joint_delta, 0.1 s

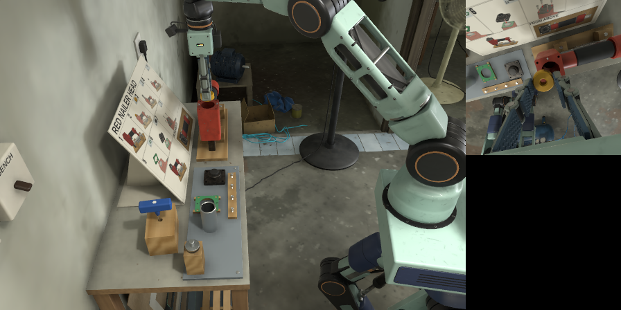R joints 15 42 -23 60 15 81 -47, 571 -280 244, 0 0 -100, 19 -98 0, 38. Torso joints 329. Base. Camera 293 633 783, 17 -75 -64, -98 -19 -4

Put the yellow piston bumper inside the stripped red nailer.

R517521503474504500491496 B500500500
